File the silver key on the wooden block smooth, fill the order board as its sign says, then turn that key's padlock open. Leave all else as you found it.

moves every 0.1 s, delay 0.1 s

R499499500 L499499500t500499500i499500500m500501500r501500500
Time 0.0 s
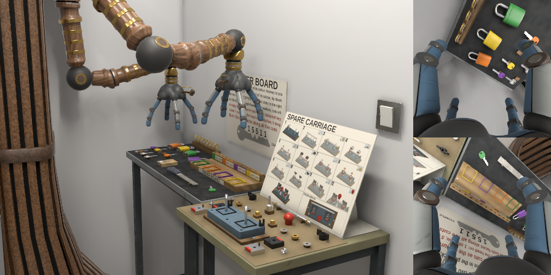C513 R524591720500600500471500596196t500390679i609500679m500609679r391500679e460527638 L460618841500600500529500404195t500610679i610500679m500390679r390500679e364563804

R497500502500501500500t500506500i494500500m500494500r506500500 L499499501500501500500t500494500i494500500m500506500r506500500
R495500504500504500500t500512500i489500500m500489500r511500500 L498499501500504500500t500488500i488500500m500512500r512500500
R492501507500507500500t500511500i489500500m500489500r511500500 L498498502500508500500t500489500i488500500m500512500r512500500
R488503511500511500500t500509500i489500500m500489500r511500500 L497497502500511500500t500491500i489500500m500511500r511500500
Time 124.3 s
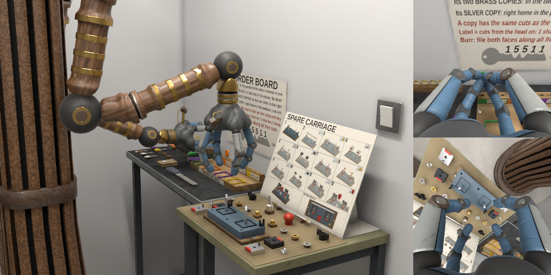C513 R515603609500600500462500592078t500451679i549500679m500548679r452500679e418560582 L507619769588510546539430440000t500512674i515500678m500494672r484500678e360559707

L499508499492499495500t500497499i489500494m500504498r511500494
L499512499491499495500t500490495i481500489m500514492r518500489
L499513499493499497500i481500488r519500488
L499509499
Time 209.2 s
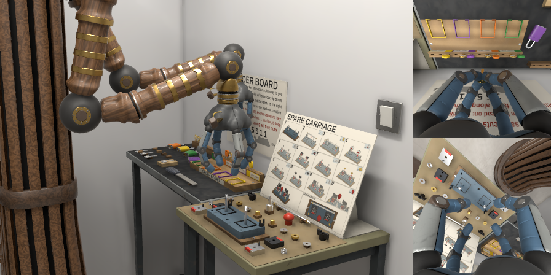C513 R515603609500600500462500592078t500451679i549500679m500548679r452500679e417560582 L532604736506600504405505530003t500511678i511500678m500488678r489499679e429553709

L517501453e517494487
L516506455498500501500
L514513458
L513518464499501501500
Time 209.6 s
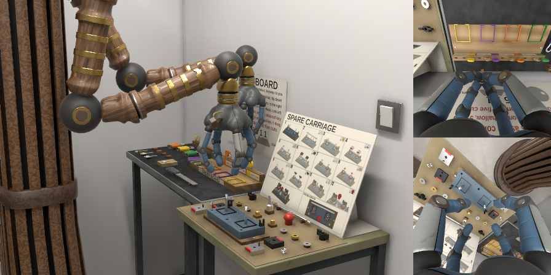C513 R515603609500600500462500592078t500451679i549500679m500548679r452500679e417560582 L539605718503600502405503530003t500511678i511500678m500488678r489499679e434552705

L510520470499501501500t499486491i482495488r522506486
L506516480
L503511488499500500500
L501505494
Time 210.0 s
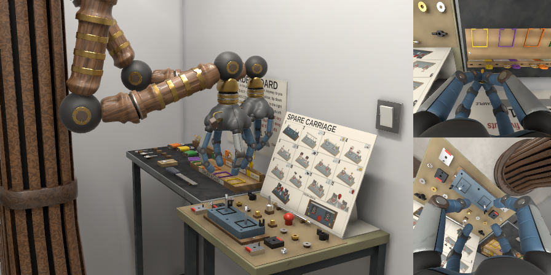C513 R515603609500600500462500592078t500451679i549500679m500548679r452500679e417560582 L544614704501600502405501530003t500511678i511500678m500488678r489499679e439549701

hold
hold
hold
hold
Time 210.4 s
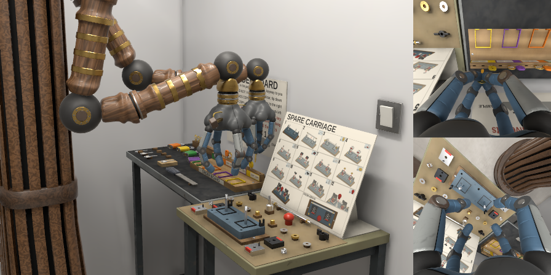C513 R515603609500600500462500592078t500451679i549500679m500548679r452500679e417560582 L545615703501600501405501530003t500511678i511500678m500488678r489499679e439549701

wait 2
L498500501
L498500502
L498500502
hold
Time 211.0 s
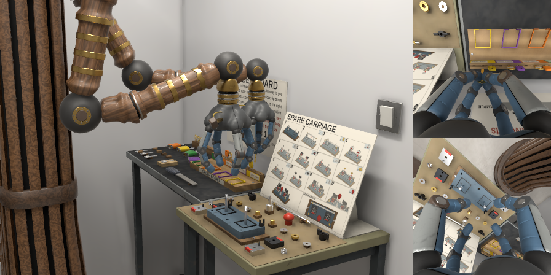C513 R515603609500600500462500592078t500451679i549500679m500548679r452500679e417560582 L545615703501600501405501530003t500511678i511500678m500488678r489499679e439549701

hold
Lt499486491i482494489r522507486
L498502500500500499500t499486491
L498510500501500496500t499486491
L497516501502500494500t499486491
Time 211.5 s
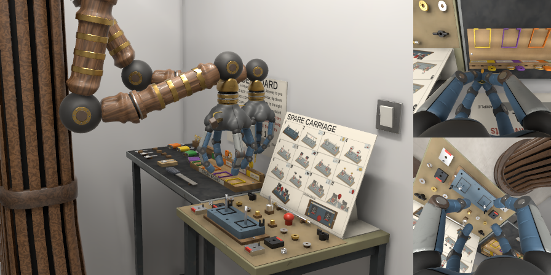C513 R515603609500600500462500592078t500451679i549500679m500548679r452500679e417560582 L545617703503600501405502530003t500511678i511500678m500488678r489499679e437550701

L497517501501500495500t499486491
L497515500501500497500t499486491
L499509500t499486491
L499504500500500499500t499486491
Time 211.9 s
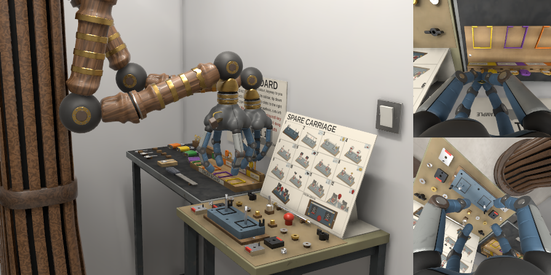C513 R515603609500600500462500592078t500451679i549500679m500548679r452500679e417560582 L544624703508600503405507530003t500511678i511500678m500488678r489499679e434552701

L499501501t499486491r522508486
Lt499486491
Lt498486491
Lt498486491
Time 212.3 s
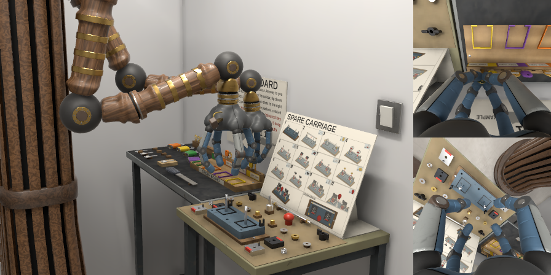C513 R515603609500600500462500592078t500451679i549500679m500548679r452500679e417560582 L544625704509600503405508530003t500511678i511500678m500488678r489499679e433552701

L499500500t498486491
L499503500t498486491
L499507500t498486491
L498510500t498486491
L498510500t498486491
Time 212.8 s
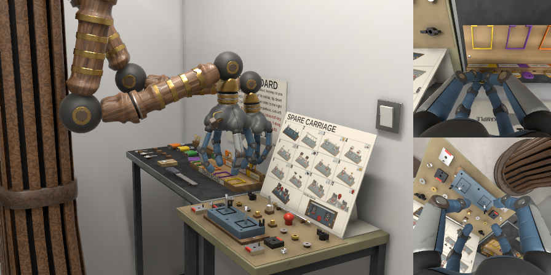C513 R515603609500600500462500592078t500451679i549500679m500548679r452500679e417560582 L544627704509600503405507530003t500511678i511500678m500488678r489499679e434552701

L498508500t498486491m503520487
L499505500t499492495i490496494m502512493r512504493
Lt500499500i499500500m500501500r501500500
Lt500501500i501500500m500499500r499500500
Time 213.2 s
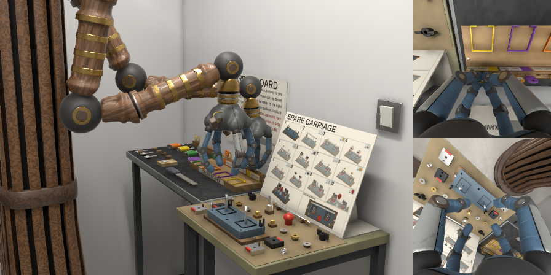C513 R515603609500600500462500592078t500451679i549500679m500548679r452500679e417560582 L544630703509600503405507530003t500511678i511500678m500488678r489499679e434552701

Lt500501500i501500500m500499500r499500500
Lt500502499i502499499m500499499r499501499
Lt500502499i502499499m500498499r498501499
Lt500506499i506499499m501494499r493501499
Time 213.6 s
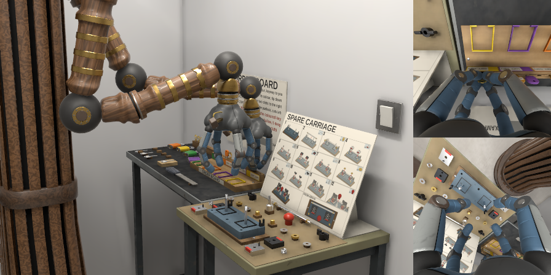C513 R515603609500600500462500592078t500451679i549500679m500548679r452500679e417560582 L544630703509600503405507530008t500513679i513501679m499486679r487499679e434552701

Lt500507500i507499500m501493500r492501499
Lt500504501i505500501m501495501r494501500
Lm500498501r498500501
hold
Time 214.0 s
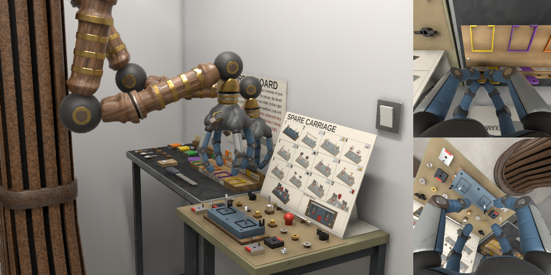C513 R515603609500600500462500592078t500451679i549500679m500548679r452500679e417560582 L544630703509600503405507530021t500520679i520500678m500479679r479500678e434552701

Lm500501500
Lr501500500
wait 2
L498495501
L498490502
L497486506
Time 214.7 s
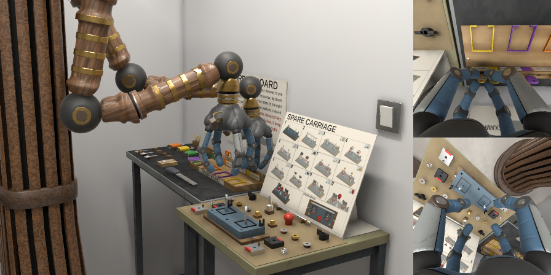C513 R515603609500600500462500592078t500451679i549500679m500548679r452500679e417560582 L544630704509600503405507530020t500520679i520500679m500480679r480500679e434552701

L494483512t500502500i502500500m500498500r498500500
L489484523
L486486534501500499500
L483489543
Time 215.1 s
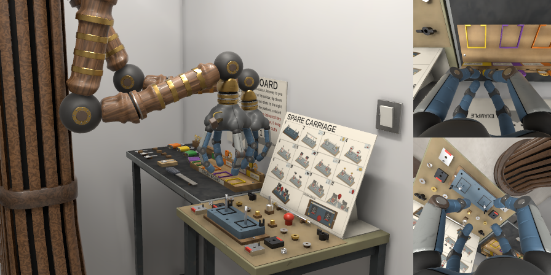C513 R515603609500600500462500592078t500451679i549500679m500548679r452500679e417560582 L542623709509600503405508530022t500521679i521500679m500479678r479500679e431553702

L480492547501500499500
L481493548
L480494548501499499500
L480495549
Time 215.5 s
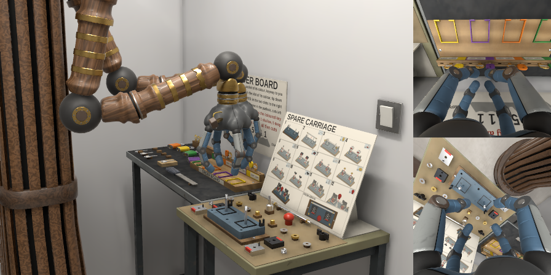C513 R515603609500600500462500592078t500451679i549500679m500548679r452500679e417560582 L534619731511599504405510531023t500522679i522500679m500478679r478500679e423556707

L480496548501500499500
L481498548
L480499548502500499500
L480499548
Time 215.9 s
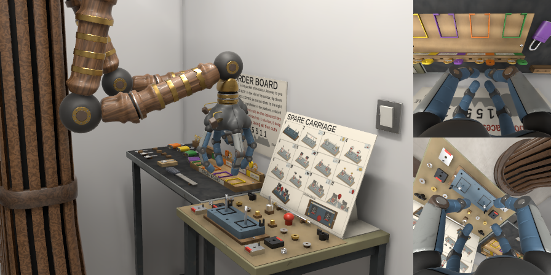C513 R515603609500600500462500592078t500451679i549500679m500548679r452500679e417560582 L526618750513599505405511531023t500522679i522500679m500478679r478500679e420557710

L480499548
L481499548501500499500
L481499548502499498500
L481501548
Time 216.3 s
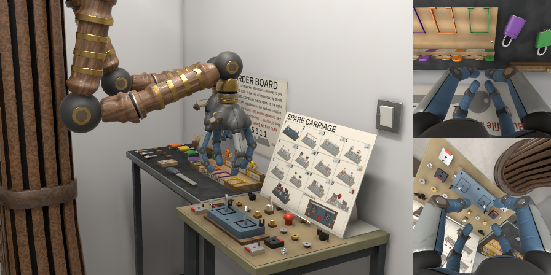C513 R515603609500600500462500592078t500451679i549500679m500548679r452500679e417560582 L517618774515599506406512531023t500522679i522500679m500478679r478500679e418556716

L480503547501500499500
L481505547501500499500
L481507547502500499500
L480509547502500499500
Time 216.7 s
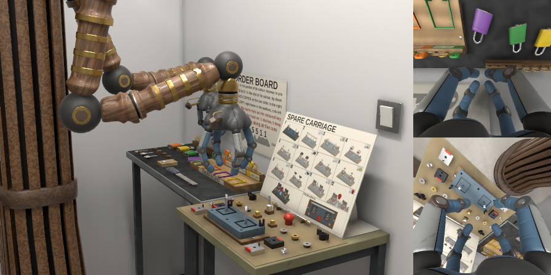C513 R515603609500600500462500592078t500451679i549500679m500548679r452500679e417560582 L510619793516598507406513531023t500522679i522500679m500478679r478500679e419555721

L481510546
L482511544501499499500
L483511541502499498500
L486514532
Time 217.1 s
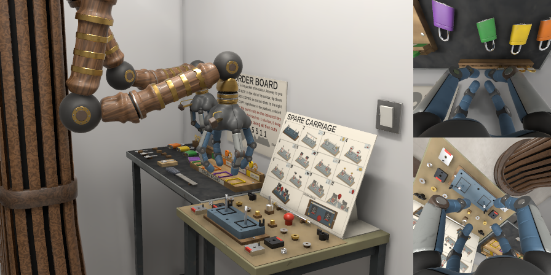C513 R514603609500600500462500592078t500451679i549500679m500548679r452500679e417560582 L502624814517598508406514531023t500522679i522500679m500478679r478500679e421552730

L490516522
L495516511
L498515503
L499512499
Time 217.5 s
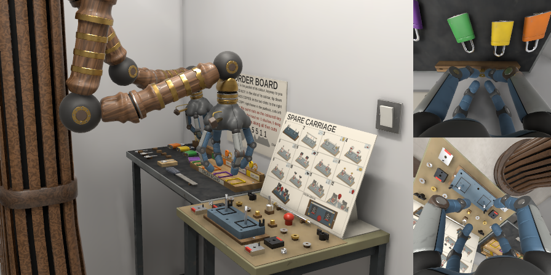C513 R514603609500600500462500592078t500451679i549500679m500548679r452500679e417560582 L498633825518598509406515530023t500522679i522500679m500478679r478500679e422549736

L500507498
L500503498
hold
hold
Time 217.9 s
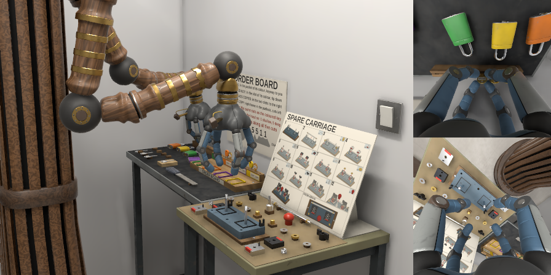C513 R514603609500600500462500592078t500451679i549500679m500548679r452500679e417560582 L498636825518598509406515530023t500522679i522500679m500478679r478500679e422549736

hold
hold
hold
L500498498
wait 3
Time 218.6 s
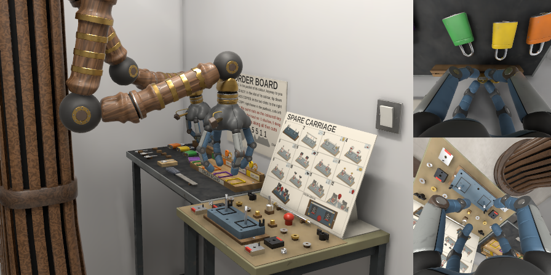C513 R514603609500600500462500592078t500451679i549500679m500548679r452500679e417560582 L498636825518598510406515530023t500522679i522500679m500478679r478500679e422549736

Lt500495500i495500500m500504500r505500500
hold
Lt500495500m500505500r505500500
Lt500495500i495500500m500505500r506500500
Lt500495500i495500500m500505500r506500500
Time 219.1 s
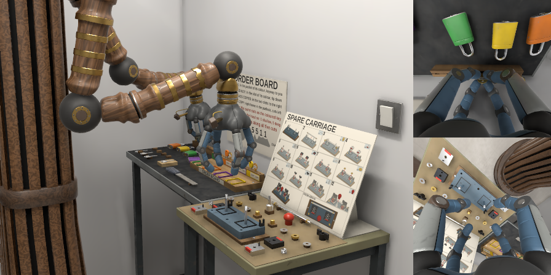C513 R514603609500600500462500592078t500451679i549500679m500548679r452500679e417560582 L498636825518598510406515530014t500516679i517500679m500482679r483500679e422549736

Lt500495500i495500500m500505500r506500500
Lt500498500i494500500m500505500r502500499
Lt500497498i496500498m500504498r506501497
Lt500491494i488500492m500512492r514501491
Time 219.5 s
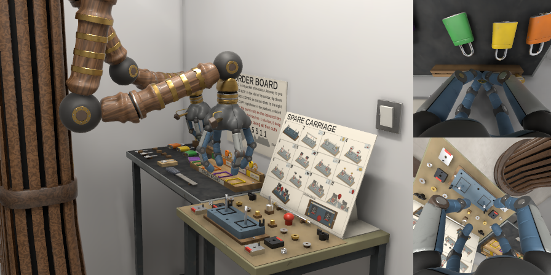C513 R514603609500600500462500592078t500451679i549500679m500548679r452500679e417560582 L498636825518598510406515530007t500513680i513500680m500486680r486499680e422549736

Lt500486491i481499487m501519487r522501487
Lt500485491i480499486m501521486r523501485
Lm501520487
Li481499488r521502487
hold
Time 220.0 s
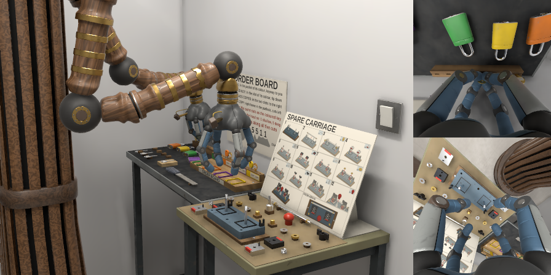C513 R514603609500600500462500592078t500451679i549500679m500548679r452500679e417560582 L498636825518598509406515530003t500511678i511501677m500488678r489499678e422549736

hold
L500495498
L500491498
L500486498
L500480497
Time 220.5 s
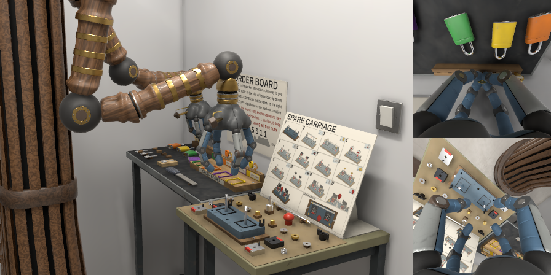C513 R514603609500600500462500592078t500451679i549500679m500548679r452500679e417560582 L498633824518598510406515530003t500511678i511501677m500488678r489499678e422549735

L501473494
L503467490i482498488r521503486
L505461484499501501500
L507457479
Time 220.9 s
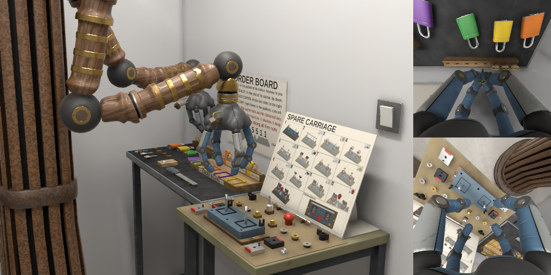C513 R514603609500600500462500592078t500451679i549500679m500548679r452500679e417560582 L499619821518598510406515531003t500511678i511500677m500488678r489499678e421551732

L509461473499500502500
L511468468r520504487
L515478461499500502500
L516488456498500502500
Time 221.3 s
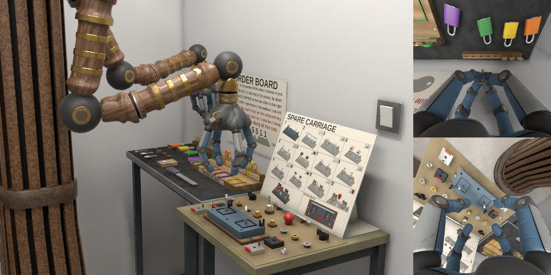C513 R514603609500600500462500592078t500451679i549500679m500548679r452500679e417560582 L504605807516598509406513530003t500511678i511501677m500488678r489499678e421552727

L517496451498500503500
L518498450498501503500
L518500449498501502500
L518500449498500502500
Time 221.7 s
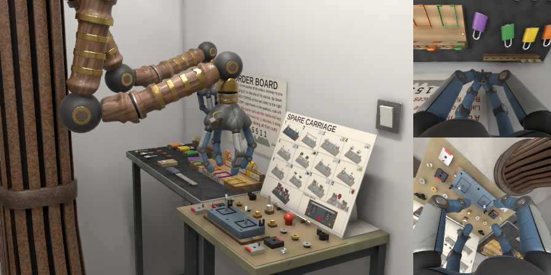C513 R515603609500600500462500592078t500451679i549500679m500548679r452500679e417560582 L512604786513599507405510531003t500511678i511501677m500488678r489499678e421554720

L517499450498500503500
L517499450
L518500450498500502500i482497489r520505487
L518500450498500502500
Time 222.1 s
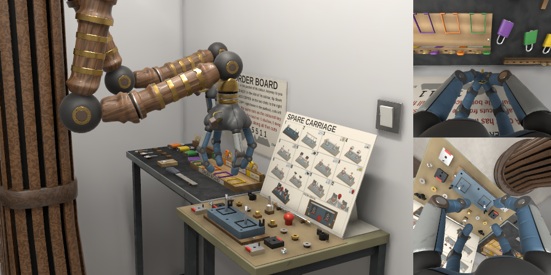C513 R515603609500600500462500592078t500451679i549500679m500548679r452500679e417560582 L520604764509599505405507530003t500511678i511500677m500488678r489499678e422555715

L518499450498500502500
L517499450498500502500
L517499451498500502500
L517501452498500502500
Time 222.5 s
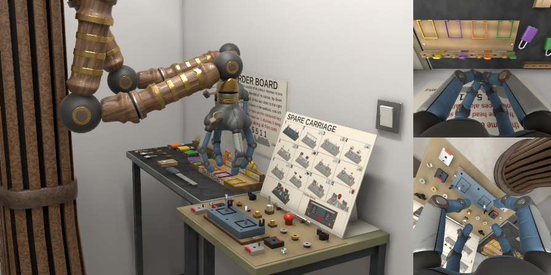C513 R515603609500600500462500592078t500451679i549500679m500548679r452500679e417560582 L528604742506600503405504530003t500511678i511500678m500488678r489499678e426554710

L516506453498501502500
L515512456499501502500
L513517462499500502500
L511520469
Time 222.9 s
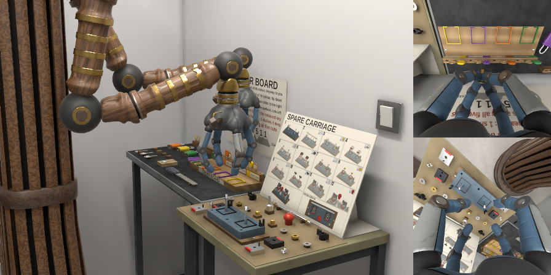C513 R515603609500600500462500592078t500451679i549500679m500548679r452500679e417560582 L535609723502600502405501530003t500511678i511500678m500488678r489499678e431553706

L507517479499500500500i482496489r520506487
L503512487
L500506494
hold
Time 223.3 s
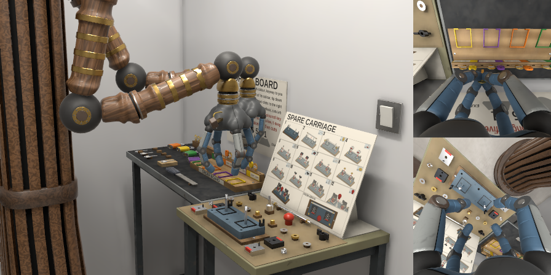C513 R515603609500600500462500592078t500451679i549500679m500548679r452500679e417560582 L538615716501600502405501530003t500511678i511500678m500488678r489499678e433552705

hold
hold
L499499500499500500500
hold
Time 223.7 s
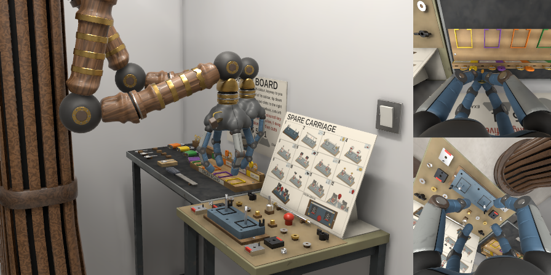C513 R515603609500600500462500592078t500451679i549500679m500548679r452500679e417560582 L538615716502600501405501530003t500511678i511500678m500488678r489499678e433552705

hold
hold
Lr520507487
hold
L498500502
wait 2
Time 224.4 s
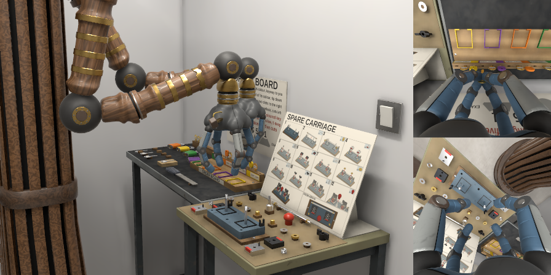C513 R515603609500600500462500592078t500451679i549500679m500548679r452500679e417560582 L537615717501600501405501530003t500511678i511500678m500488678r489499678e433552705

hold
L498506500501500498500
L497514501502500496500
L497518501501500496500
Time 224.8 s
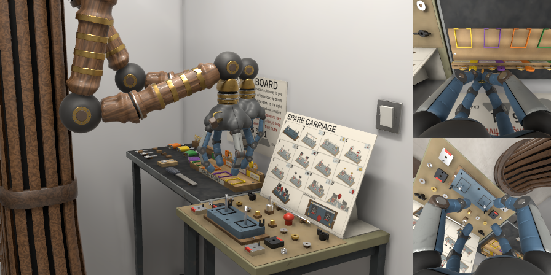C513 R515603609500600500462500592078t500451679i549500679m500548679r452500679e417560582 L537618717503600502405502530003t500511678i511500678m500488678r489499678e431553705

L498516501501500497500
L498511500501500498500
L498506500
L499502500i482495488r520508487
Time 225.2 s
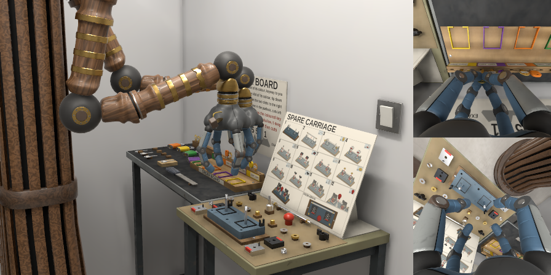C513 R515603609500600500462500592078t500451679i549500679m500548679r452500679e417560582 L537624717506600503405505530003t500511678i511500678m500488678r489499678e429554704

hold
hold
hold
L499502500
L499505500
